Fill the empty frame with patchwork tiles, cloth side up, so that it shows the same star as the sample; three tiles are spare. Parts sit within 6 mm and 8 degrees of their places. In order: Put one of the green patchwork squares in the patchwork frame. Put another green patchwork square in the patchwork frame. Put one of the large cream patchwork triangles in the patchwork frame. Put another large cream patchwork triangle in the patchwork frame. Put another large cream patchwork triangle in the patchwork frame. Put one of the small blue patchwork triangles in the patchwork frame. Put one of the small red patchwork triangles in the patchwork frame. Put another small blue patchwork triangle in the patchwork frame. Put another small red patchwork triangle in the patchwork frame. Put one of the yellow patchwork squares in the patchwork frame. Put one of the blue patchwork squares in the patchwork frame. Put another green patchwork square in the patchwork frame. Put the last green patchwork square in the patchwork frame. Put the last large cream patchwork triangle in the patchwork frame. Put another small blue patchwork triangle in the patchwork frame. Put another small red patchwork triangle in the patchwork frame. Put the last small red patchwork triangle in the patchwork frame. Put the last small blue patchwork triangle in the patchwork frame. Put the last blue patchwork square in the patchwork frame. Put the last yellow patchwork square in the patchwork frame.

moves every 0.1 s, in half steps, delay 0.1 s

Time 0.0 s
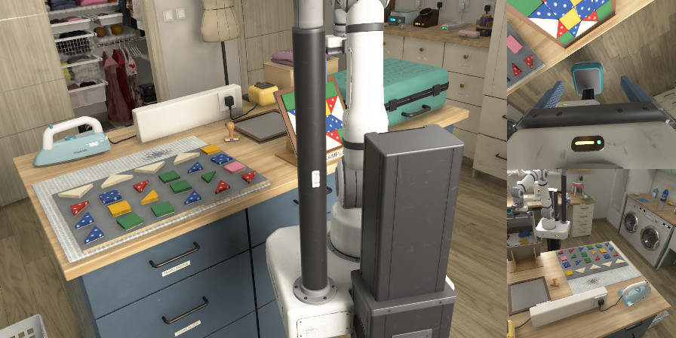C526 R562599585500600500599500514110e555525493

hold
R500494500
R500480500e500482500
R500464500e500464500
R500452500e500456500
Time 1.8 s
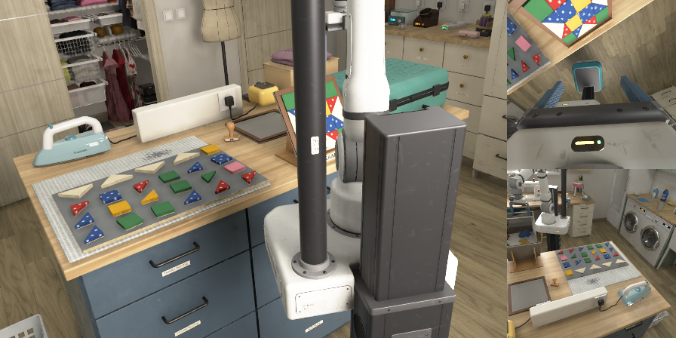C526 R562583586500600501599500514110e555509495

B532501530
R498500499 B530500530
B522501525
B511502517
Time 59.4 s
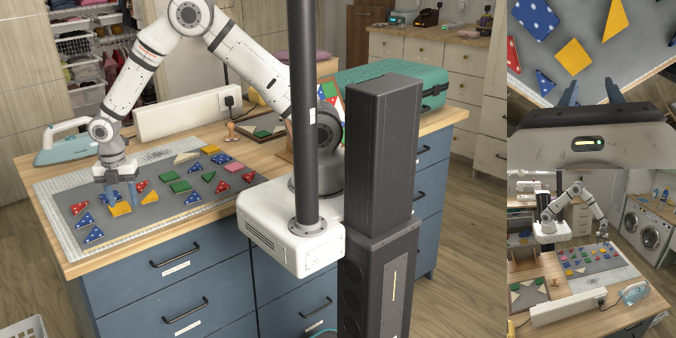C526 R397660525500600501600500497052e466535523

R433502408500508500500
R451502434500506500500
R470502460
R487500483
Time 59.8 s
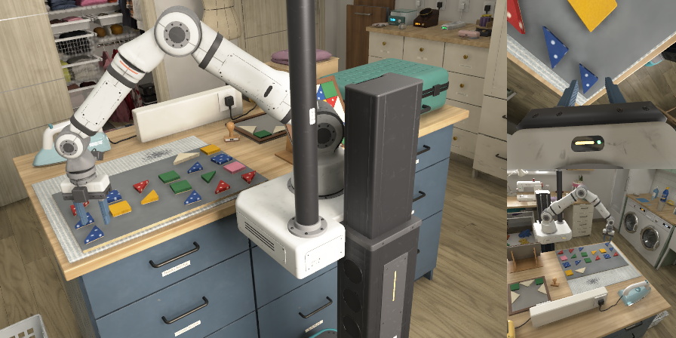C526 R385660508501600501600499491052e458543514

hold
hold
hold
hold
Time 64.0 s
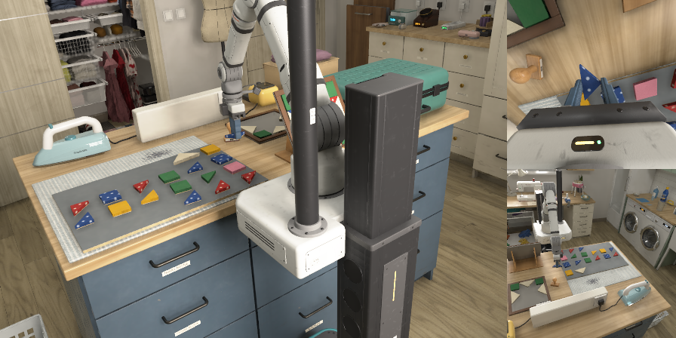C526 R478656634499600499533500406035e505529575

R579500613503528499500
R580500611503528499500
R577500612501528498500
R577500612500528500500
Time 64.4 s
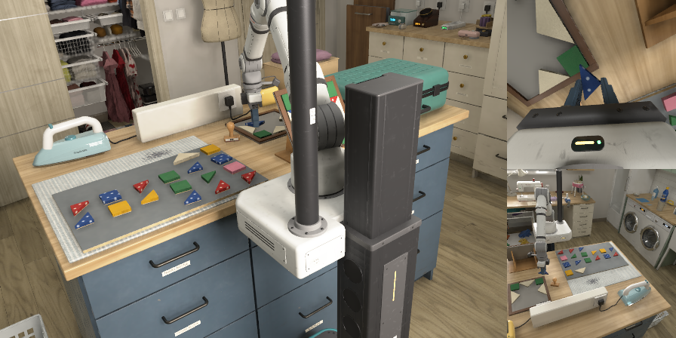C526 R495656658500600500512500401035e514537587

R577500612500526500500
R577500612503526499500
R571502606503526499500
R562502594500524500500
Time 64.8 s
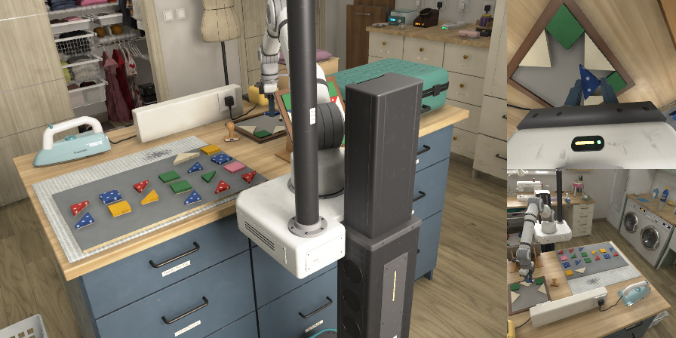C526 R512656683500600500491500400035e522550600

R546500569500518500500
R528500542503510499500
R513498517503504499500
hold
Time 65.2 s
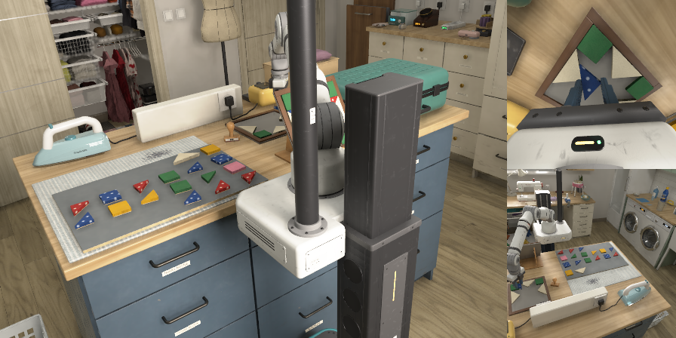C526 R521656695500600500480500402035e527563609

hold
hold
hold
hold
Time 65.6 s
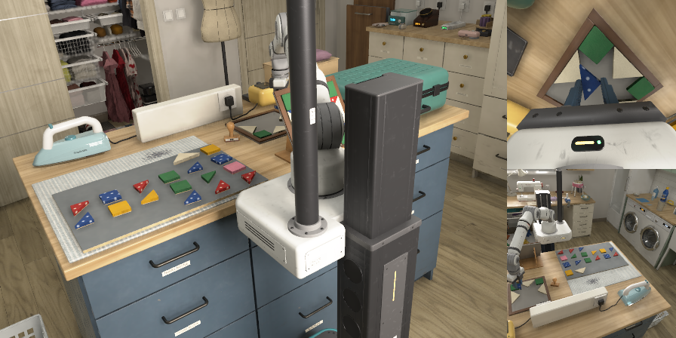C526 R521656696500600500480500402035e527564609

R504510501
R508522501
R513532500
R513536500
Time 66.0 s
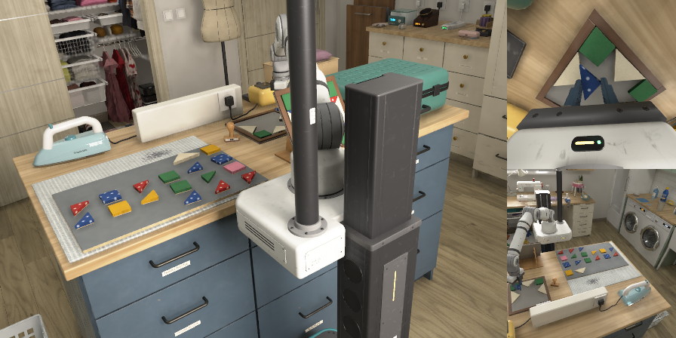C526 R522660696500600500480500402035e528565610

R511538500
R507538498
R504530499
R504518501
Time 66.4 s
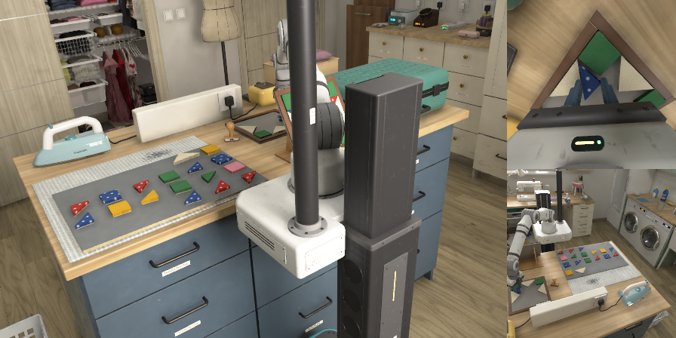C526 R524668696500600500480500402035e529569612

R508510501
R512504502500500500510
hold
R504500501
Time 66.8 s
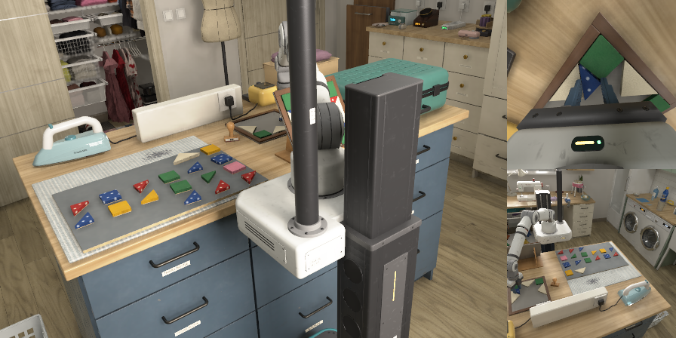C526 R526670696500600500480500402038e529570612

hold
hold
hold
R501484498
R498468495
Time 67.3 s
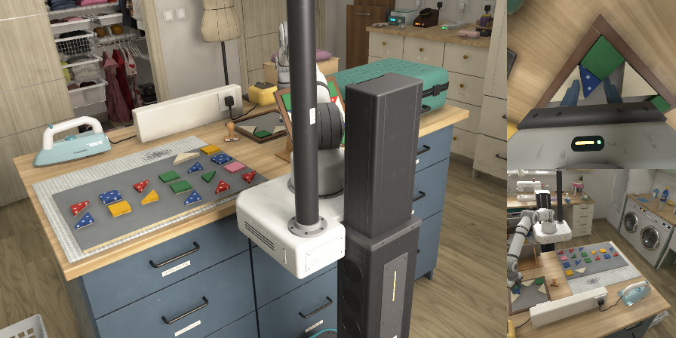C526 R526670696500600500480500402045e530571612

R483460477500494500500
R463464453500490500507
R441474426500484500500
R425482406500480500500
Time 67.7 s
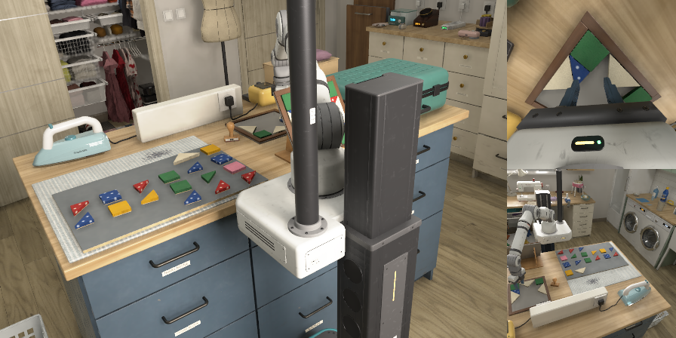C526 R520662689500600500485500401051e528562608

R418490397500478500500
R416494394500478500500
R416496396498478499500
R415496398497478501500
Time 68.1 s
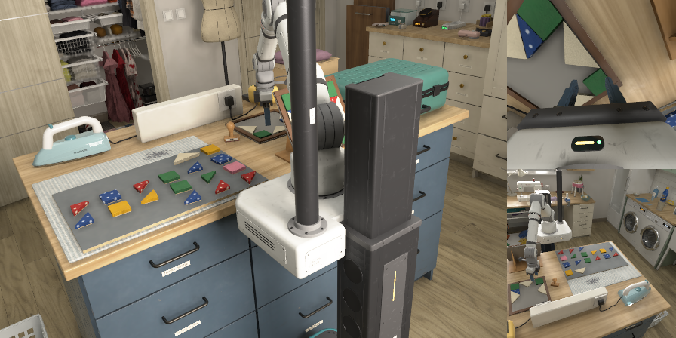C526 R503660667500600501502501400052e519545596

R413500399499476502500
R410500400500476500500
R406500405498476499500
R403500409497476501500
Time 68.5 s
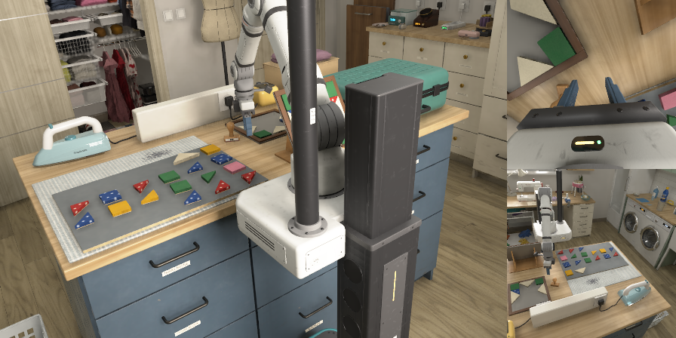C526 R483660645500600501520501402052e509536585

R402500412499474502500
R399500413500474500500
R396500415500474500500
R395502418499474502500
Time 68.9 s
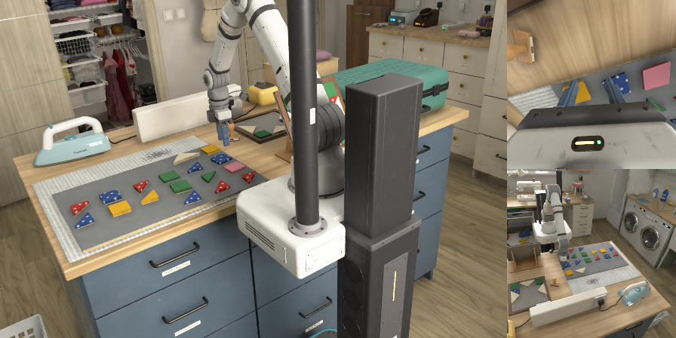C526 R461660625501600501538500408052e498532575

R395502418497474501500
R395500418497472501500
R395500418499472502500
R395500418500474500500
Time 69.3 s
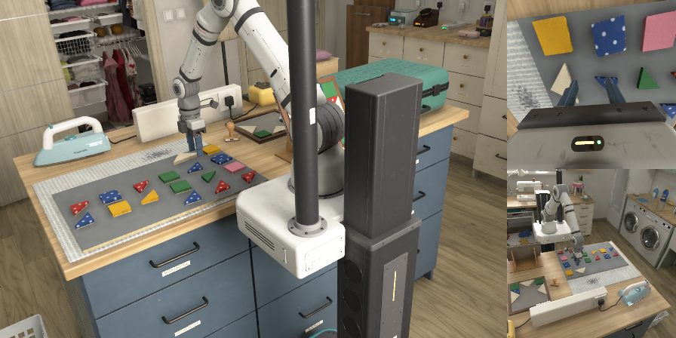C526 R439660607500600500556500417052e487533565

R395500418500474500500
R393500420499472502500
R393500420499472502500
R395500418499474502500
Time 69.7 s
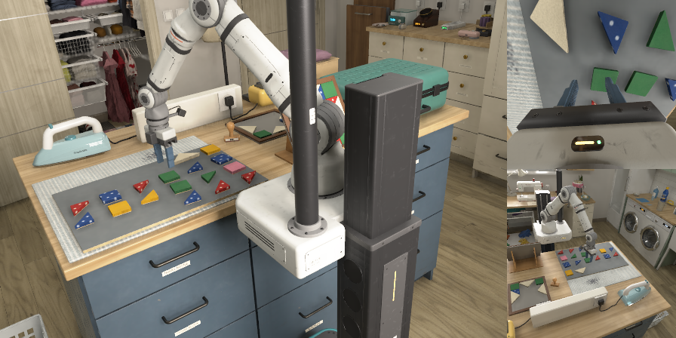C526 R415660589500600500572500431052e475536556

R395500418499474502500
R394500420498474499500
R394500420498474499500
R393500420499472502500
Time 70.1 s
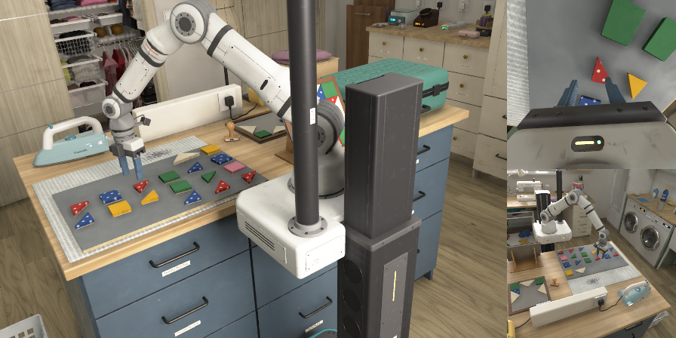C526 R392660571501600500584499446052e463543547

R393500418499472502500
R394500420499474502500
R401500425499476502500
R413500433499478502500
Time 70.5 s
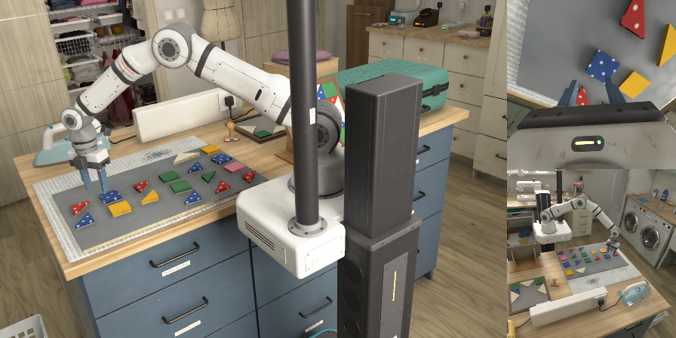C526 R369660554500600500593500465052e451555538

R436500452500484500500
R461500472500490500500
R481500487499494502500
hold
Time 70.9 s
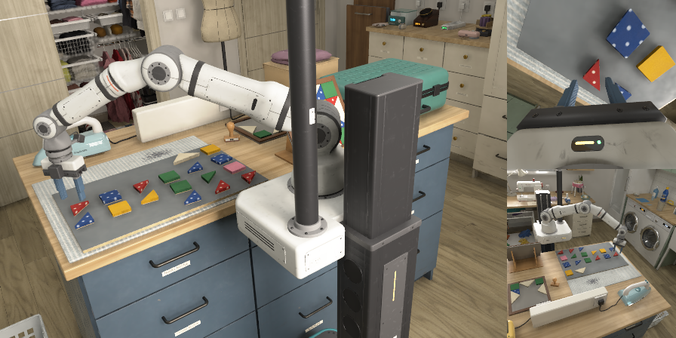C526 R357661544501600500597500475052e443567532

hold
hold
hold
R503514503500504500500
R504530506500506500500
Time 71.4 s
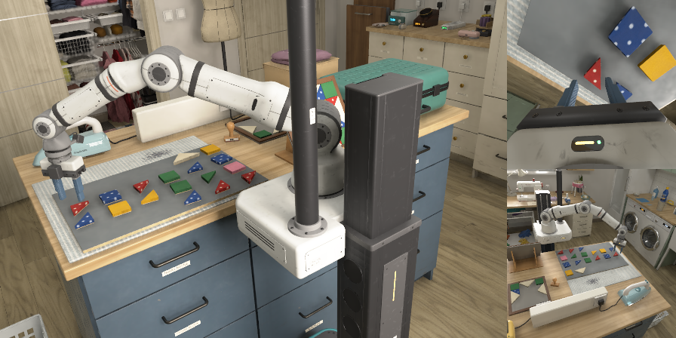C526 R357661544500600500597500475052e443568532

R503538503
R500534500500500500480
R501524498
R500510500
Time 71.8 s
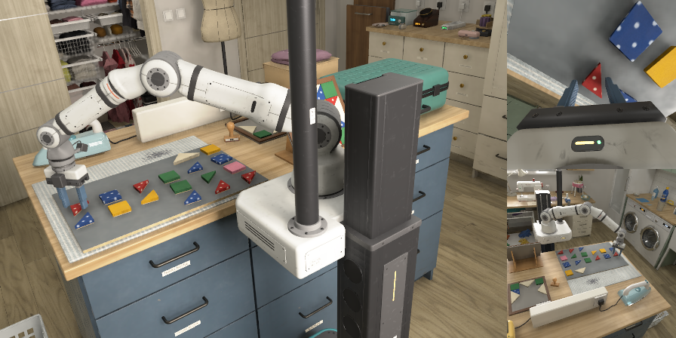C526 R358668545500600500596500473048e442571532

hold
hold
hold
hold
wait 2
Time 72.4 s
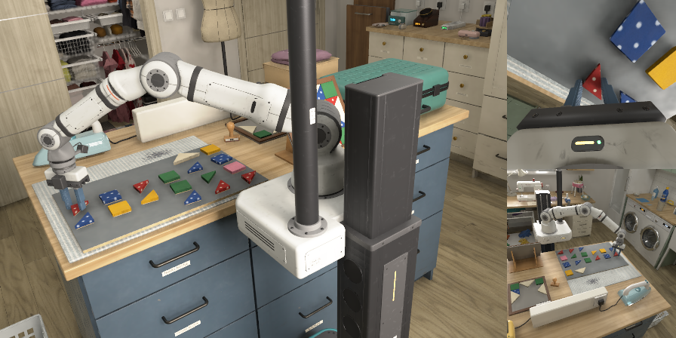C526 R358669545500600500596500473035e442572533

R500484500
R505466504500498500500
R527456520500486500500
R554456540500472500500
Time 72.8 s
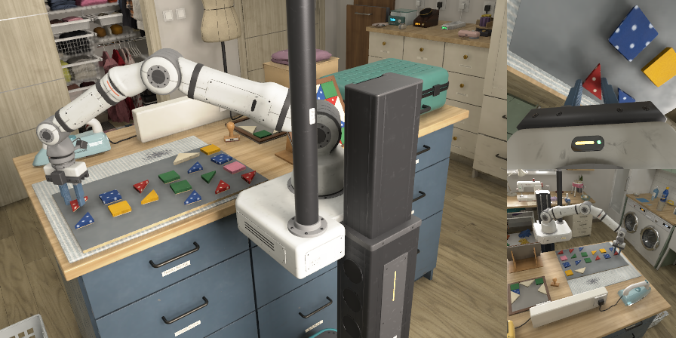C526 R358666545500600500597500474035e443569533

R577464563500456500500
R595472578500446500500
R604480583500442500500
R605484582501440498500
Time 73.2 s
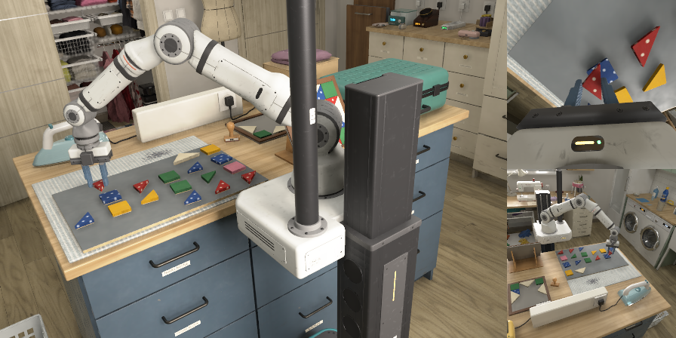C526 R373658558499600500600501504035e453553539

R605488582501440498500
R604488583501440498500
R605488586501440498500
R604490583500440500500
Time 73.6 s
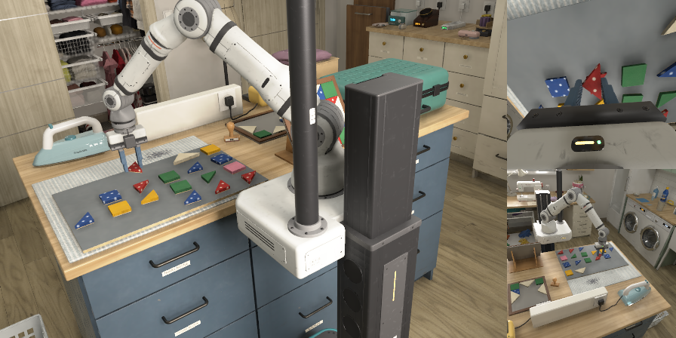C526 R399655578500600500585501552035e466540547

R605490582500440500500
R604490583501440498500
R604490583501440498500
R604490583501440498500
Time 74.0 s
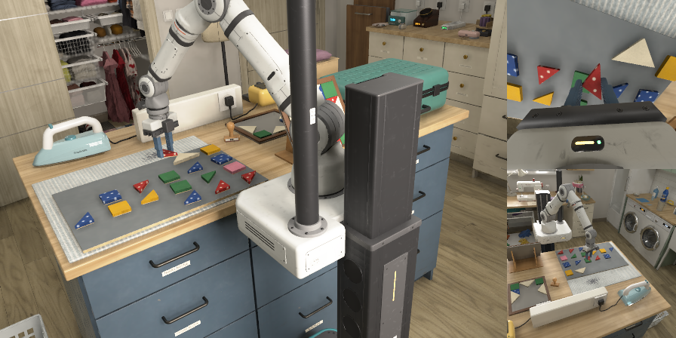C526 R422653597500600499554501584035e478533556

R604490583502440501500
R604490583502440501500
R604490585501440498500
R604490585501440498500
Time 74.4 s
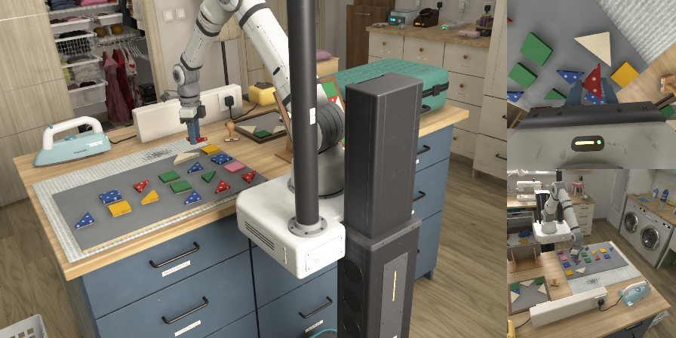C526 R444650615499600500512500599035e491529564

R604490585501440498500
R604490583503440499500
R602492585502438501500
R600494588500438500500
